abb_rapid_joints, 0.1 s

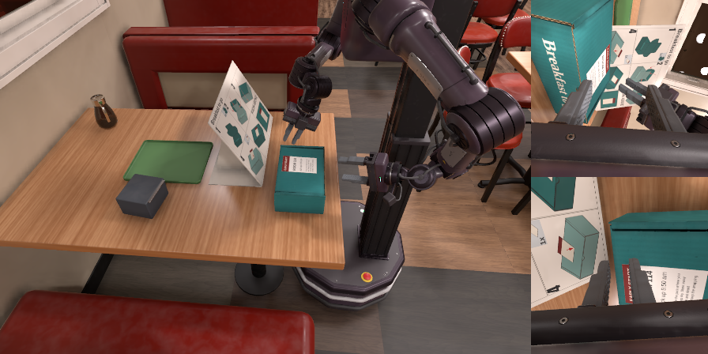R joints 16 10 -73 104 -57 -93 38, 269 76 145, 38 1 -93, -93 -4 -38, 21. L joints -57 50 -56 97 73 38 -47, 94 229 163, 92 -31 -25, 26 2 96, 60. Torso joints 864. Base. Camera 186 971 835, 14 -71 -69, -99 -15 -4
T_ROB_R: MoveAbsJ [15.9,10.0,-73.0,103.8,-57.4,-93.4,38.4], vmax, fine, tool0;
T_ROB_R: g_MoveTo 20.6;
T_ROB_L: MoveAbsJ [-56.7,49.9,-56.3,96.9,72.6,38.2,-46.7], vmax, fine, tool0;
T_ROB_L: g_MoveTo 60.1;
Set_torso [864.3];
Set_base [0.0,0.0,0.0];

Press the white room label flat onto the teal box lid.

T_ROB_R: MoveAbsJ [21.6,5.5,-77.9,95.6,-54.5,-88.9,40.2], vmax, fine, tool0;
T_ROB_R: g_MoveTo 0.4;
T_ROB_L: MoveAbsJ [-56.6,49.8,-56.4,97.0,72.6,38.2,-46.9], vmax, fine, tool0;
